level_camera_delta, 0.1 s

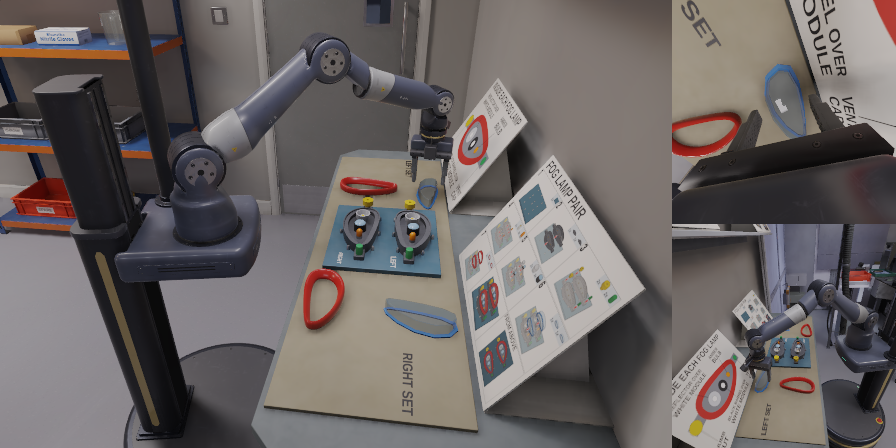R 260 569 1177, 0 100 0, 96 0 -27, 70. Base. Camera 625, 0 52 85, 100 1 0

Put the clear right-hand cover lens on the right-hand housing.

R500503500
